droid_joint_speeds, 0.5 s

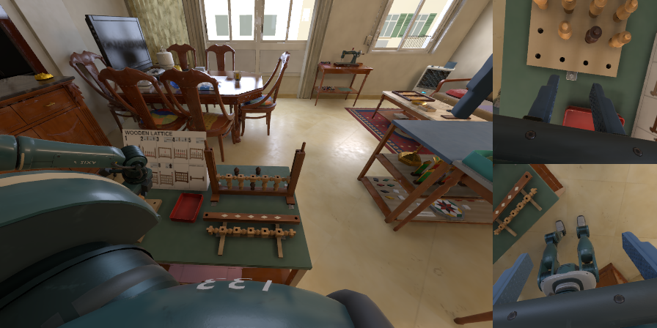R joints 152 27 -121 89 -38 97 -131, 393 -138 590, 0 0 -100, 0 -100 0, 110. L joints 51 103 -87 108 -110 65 -51, 227 589 161, -14 29 -95, 91 41 -1, 38. Torso joints 486. Base. Head 31 41. Camera 102 44 662, 65 39 -65, 52 -86 0

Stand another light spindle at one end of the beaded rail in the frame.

[0.00, 0.00, 0.00, 0.00, 0.00, 0.00, 0.00, 0.00, -0.23, -0.15, -0.33, -0.30, -0.33, -0.43, 0.18, 0.65, -0.001, 0.000, 0.000, 0.000, 0.00, 0.00]
